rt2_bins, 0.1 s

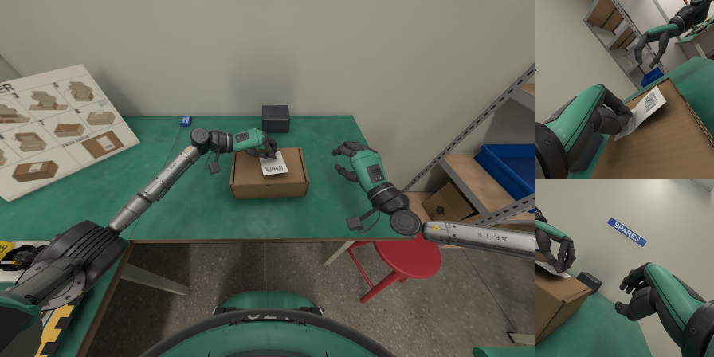R 479 -200 939, 78 25 -57, 55 18 82, 24, tips 15 27 124, 21 66 125, 4 66 125, -13 67 121, -28 69 110. L 546 -11 889, 15 -60 -78, -18 76 -62, 0, tips 14 -49 121, 22 -52 126, 4 -54 125, -13 -48 121, -28 -49 109. Base. Head 0 46. Camera 123 0 1308, 62 0 -79, 0 -100 0

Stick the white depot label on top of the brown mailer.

0 128 128 128 128 128 128 190 128 128 128 128 128 128 128 128 128 128 128 128 128 128 128 128 128 128 128 128 128 255 128 128 128 128 128 128 128 128 128 128 128 128 128 128 128 128 128 128 128 128
